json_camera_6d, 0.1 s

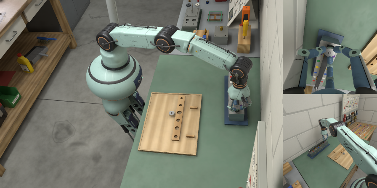R 453 60 1448, 16 67 73, -91 -20 38, 23, tips 0 -20 145, 17 10 145, -17 10 146. Base. Camera 1270, -16 -67 -72
{"arm": {"position": [0.453, 0.060, 1.448], "rotation": [-0.394, 0.718, -0.573, -0.905, -0.195, 0.378], "gripper": 0.023, "thumb": [0.000, -0.020, 0.145], "index": [0.017, 0.010, 0.145], "middle": [-0.017, 0.010, 0.146]}, "base": [0.000, 0.000, 0.000]}

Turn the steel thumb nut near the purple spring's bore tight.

{"arm": {"position": [0.453, 0.059, 1.447], "rotation": [-0.385, 0.720, -0.578, -0.909, -0.188, 0.371], "gripper": 0.009, "thumb": [0.000, -0.017, 0.144], "index": [0.012, 0.008, 0.143], "middle": [-0.013, 0.007, 0.144]}, "base": [0.000, 0.000, 0.000]}
